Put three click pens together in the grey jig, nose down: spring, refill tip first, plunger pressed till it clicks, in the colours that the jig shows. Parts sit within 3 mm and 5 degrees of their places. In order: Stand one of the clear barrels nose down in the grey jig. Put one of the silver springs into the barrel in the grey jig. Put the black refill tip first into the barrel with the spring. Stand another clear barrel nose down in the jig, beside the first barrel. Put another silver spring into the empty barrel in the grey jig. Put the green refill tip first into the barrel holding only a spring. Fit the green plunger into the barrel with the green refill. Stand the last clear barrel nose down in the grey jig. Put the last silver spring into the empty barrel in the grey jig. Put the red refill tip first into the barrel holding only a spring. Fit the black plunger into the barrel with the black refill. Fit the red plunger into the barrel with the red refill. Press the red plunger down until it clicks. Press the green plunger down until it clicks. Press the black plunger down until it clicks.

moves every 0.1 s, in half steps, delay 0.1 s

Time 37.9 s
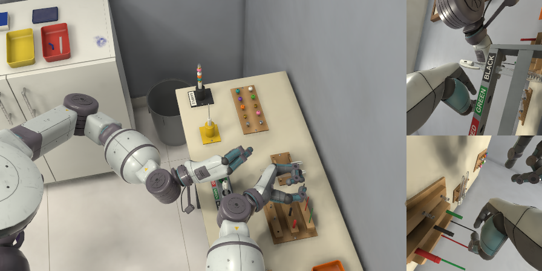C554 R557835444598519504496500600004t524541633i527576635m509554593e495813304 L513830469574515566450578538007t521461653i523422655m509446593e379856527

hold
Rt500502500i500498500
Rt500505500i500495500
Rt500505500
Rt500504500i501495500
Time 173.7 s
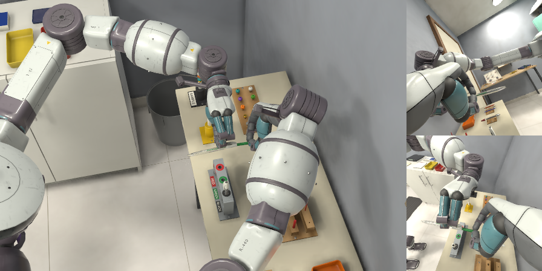C554 R517800455464590475493525597000t524547634i527568636m509556579e498773345 L497800452508568427477572565000t524453633i528435635m508446586e385776542

R490500497
R492504498
R496502500
hold
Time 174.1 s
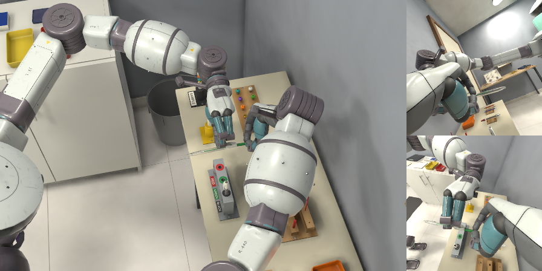C554 R515800455464590475493525597000t524547634i527568636m509556579e498772343 L497800452508568427477572565000t524453633i528435635m508446586e385775542

hold
hold
R507500499
R515500501
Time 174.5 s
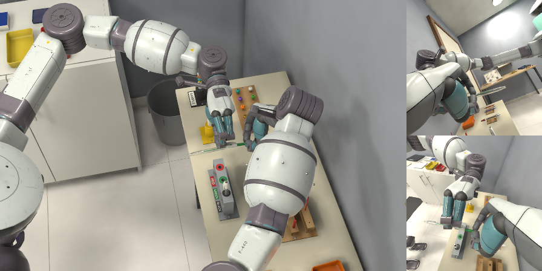C554 R515800454464590475493525597000t524547634i527568636m509556579e498772343 L497800452508568427477572565000t524454633i528435635m508446586e385775542

R519498503
R516498504
R510498503
hold
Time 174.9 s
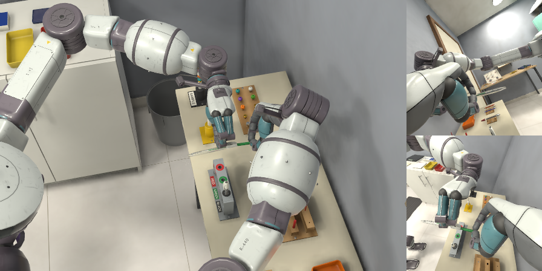C554 R518800455463590475493525597000t524547634i527568636m509556579e497772345 L497800452508568427477572565000t524453633i528435636m508446586e385775542

R496500500
R494500499
hold
hold
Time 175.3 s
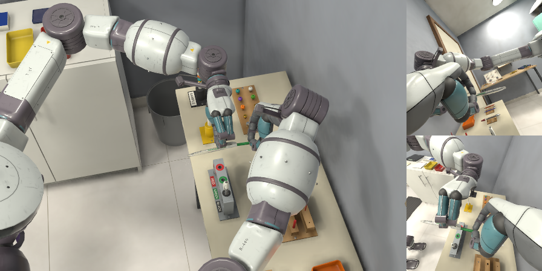C554 R518800455464590475493525597000t524547634i527568636m509556579e497772345 L497800452508568427477572565000t524453633i528435636m508446586e385775542

hold
Lt500497499i500503498
Li501503498m500500498
Lm500500497
Lm500500497
Lm500499497
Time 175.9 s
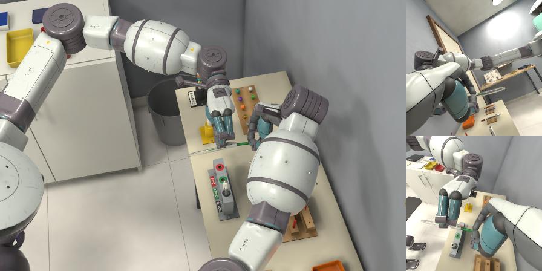C554 R518800455464590475493525597000t524547634i527568636m509556579e497772345 L497800452508568427477572565000t524453633i528435636m509445583e385775542

hold
hold
R498500499
R496500498500502500500
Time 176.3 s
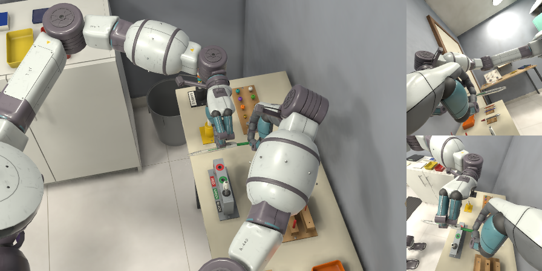C554 R518800455464590475493525597000t524547634i527568636m509556579e497772345 L497800452508568427477572565000t524453633i528435636m509444581e385775542

R496500500
R496500498501504498500
hold
hold
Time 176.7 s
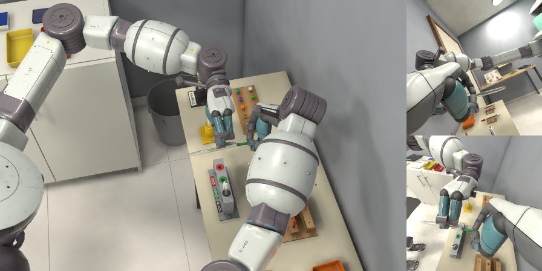C554 R517800455464590476496524597000t524547634i527568636m509556579e498772343 L497800452508568427477572565000t524453632i528435636m509444581e385775542

R500500500
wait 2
R498500499
R496500498501502498500t501505497
hold
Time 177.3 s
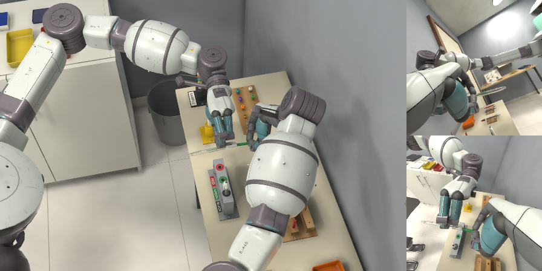C554 R517800455464590476496524597000t524547634i527568636m509556579e498772343 L497800452508568427477572565000t524453633i528435636m509444581e385775542

hold
hold
hold
hold
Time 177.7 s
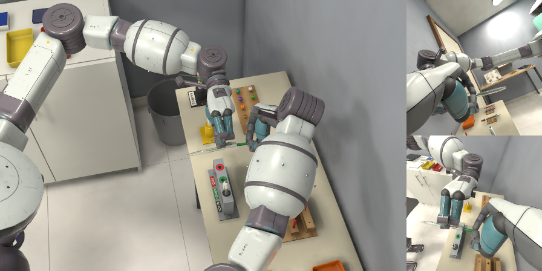C554 R517800454464590476496524597000t524547633i527567636m509556579e498772342 L497800452508568427477572565000t524453632i528435636m509444581e385775542

R504498502
R508498502
hold
hold
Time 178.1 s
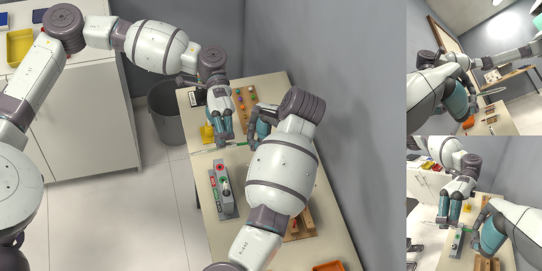C554 R518800455464590476496524597000t524547633i527567636m509556579e498772343 L497800452508568427477572565000t524453632i528435636m509444581e385775542

R498500499
R496500498
hold
hold
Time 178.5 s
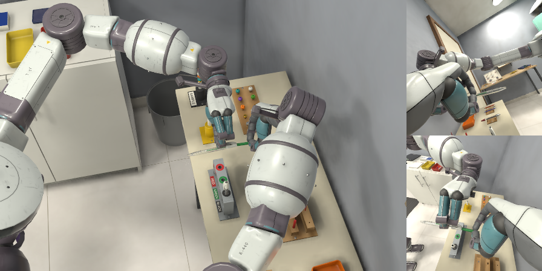C554 R517800455464590476496524597000t524547633i527567636m509556579e498772343 L497800452508568427477572565000t524453632i528435636m509444581e385775542

hold
R500500500500504500500
R501500498500506500500
R499500497500508500500
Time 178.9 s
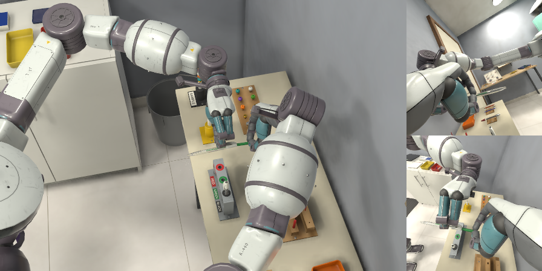C554 R517800454464590477499524597000t524547633i527567636m509556579e498772342 L497800452508568427477572565000t524453632i528435636m509444581e385775542

hold
R498500499
R500500500500502500500
hold
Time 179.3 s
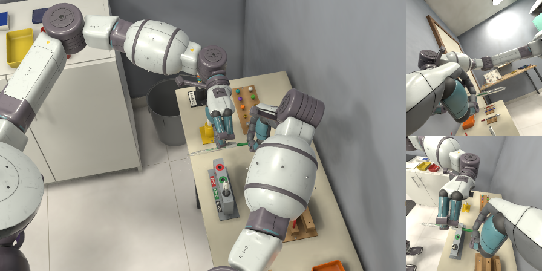C554 R517800454463590478501524597000t524547633i527567636m509556579e498772341 L497800452508568427477572565000t524453632i528435636m509444581e385775542

hold
hold
R498500499501500503500
hold
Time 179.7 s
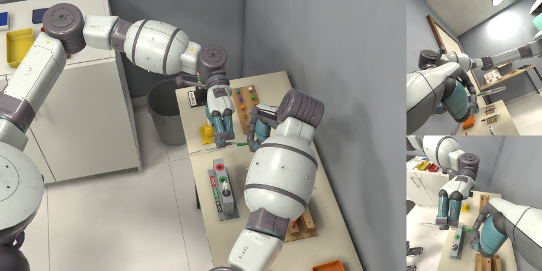C554 R517800454463590478501524597000t524547633i527567636m509556579e498772340 L497800452508568427477572565000t524453632i528435636m509444581e385775542

hold
hold
R499500502
R499502502499500502500
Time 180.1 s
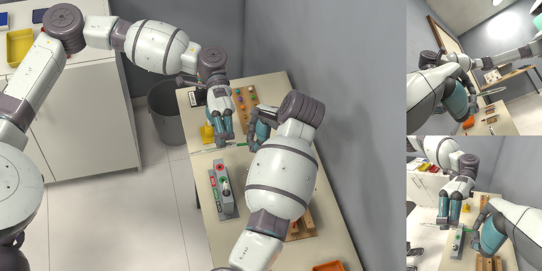C554 R517800454462590479501524597000t524547633i527567636m509556579e498773340 L497800452508568427477572565000t524453632i528435636m509444581e385775542

hold
hold
hold
hold
R498500499499498502500
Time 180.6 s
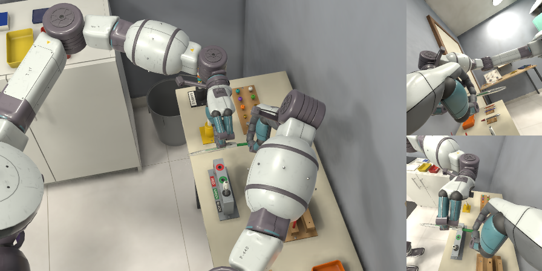C554 R517800454461590478501524597000t524547633i527567636m509556579e498773341 L497800452508568427477572565000t524453632i528435636m509444581e385775542

R497500501
R497500501499498502500e498494504 Le501500498
hold
R500500500
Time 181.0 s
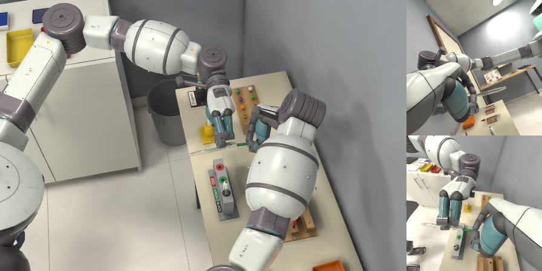C554 R516800454461589477499525597000t524547633i527567636m509556579e498772341 L497800452508568427477572565000t524453632i528435636m509444581e385775542

hold
hold
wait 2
R500500500500502500500
hold
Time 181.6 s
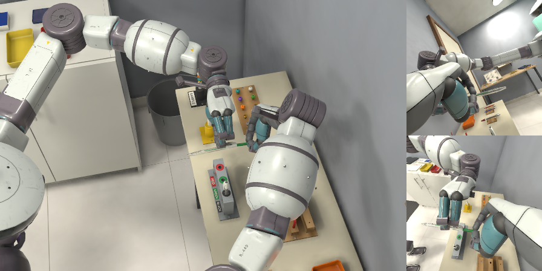C554 R516800454461589477499525597000t524547633i527567636m509556579e498772341 L497800452508568427477572565000t524453632i528435636m509444581e385775542

R501500498
hold
hold
hold
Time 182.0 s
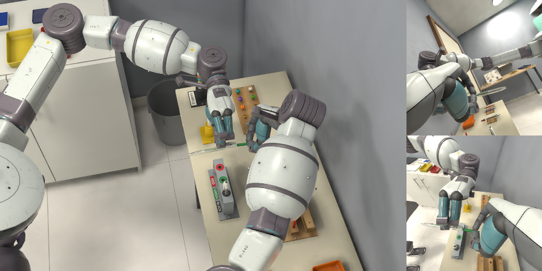C554 R516800454461589478500524597000t524547633i527567636m509556579e498772341 L497800452508568427477572565000t524453632i528435636m509444581e385775542

R497500501501502498500
Rt502505498i501494497
R496500498
R496500498
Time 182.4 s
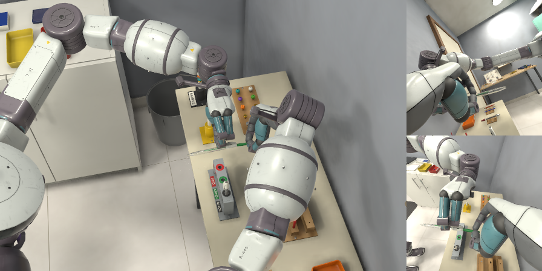C554 R516800454461590478501524597000t524547633i527567636m509556579e498772340 L497800452508568427477572565000t524453632i528435636m509444581e385775542

R496500500
R496500500
hold
hold
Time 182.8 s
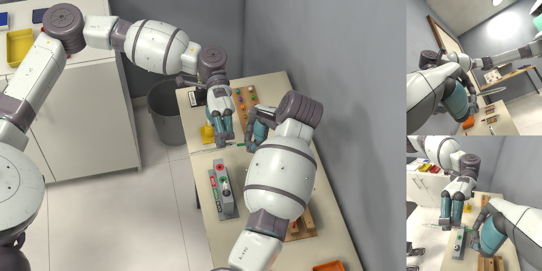C554 R515800454461590478501524597000t525547633i527567636m509556579e498772339 L497800452508568427477572565000t524453632i528435636m509444581e385775542

hold
R496500500
R492500498501500498500
R490500497502498496500
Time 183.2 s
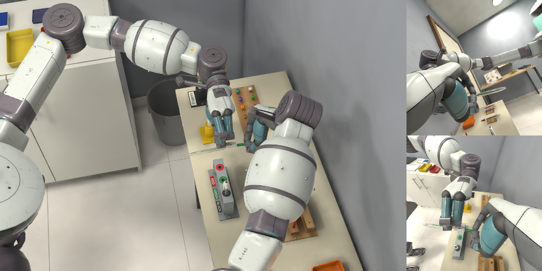C554 R515800454461590478501524597000t525547633i527567636m509556579e498772339 L497800452508568427477572565000t524453632i528435636m509444581e385775542

R492498498500498496500
R491498500501498494500
R490498502502496492500
R491498500502496492500
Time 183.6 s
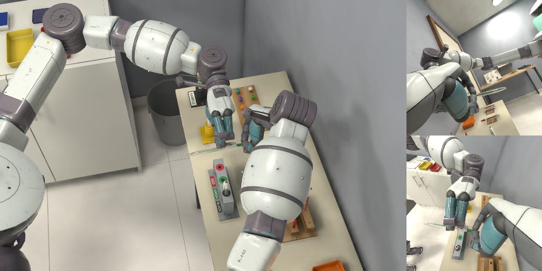C554 R513800454465591479500523597000t525547633i527567636m509556579e498772338 L497800452508568427477572565000t524453632i528435636m509444581e385775542

R494498499502498492500
R496498500500498496500
hold
hold
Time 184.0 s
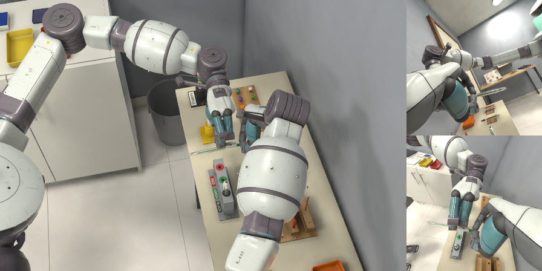C554 R512800453469593478499522597000t525547633i527567636m509556579e498771336 L497800452508568427477572565000t524453632i528435636m509444581e385775542

hold
hold
R499498502501498489500 L498502499505498491500
R496496503502496479500e496480486 L497504501509496480500
R491490504506494467500 L495508502512492470500
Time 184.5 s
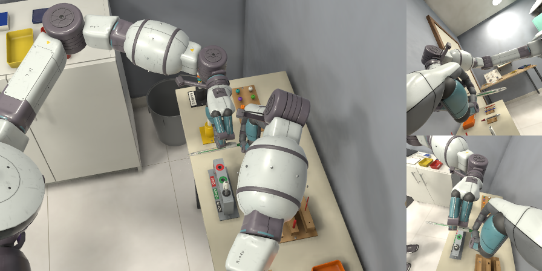C554 R512800454474594479499522598000t525546634i527567636m509556579e497769336 L497800452511569429480572567000t524453632i528435636m509444581e384775543

R489488503509492462500 L493510501515488463500
R486488504513490455500e493470462 L493514501519486456500
R486490504515490451500e491468457 L496514500519486451500
R483492502516490449500e491470454 L496516500520488450500
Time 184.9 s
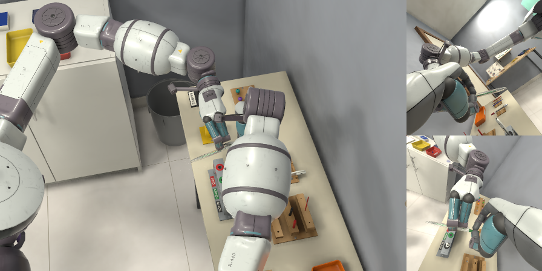C554 R512798455498599483499517599000t525547634i527567636m509556579e497765331 L497802453532571437491569572000t524453632i528435636m509444581e377777545

R481494501516490449500e490472456 L496518500519488451500
R480496499516490449500 L495518502519486451500
R479500498516490449500 L496520500519486451500
R477502497516492449500 L496520500520486450500
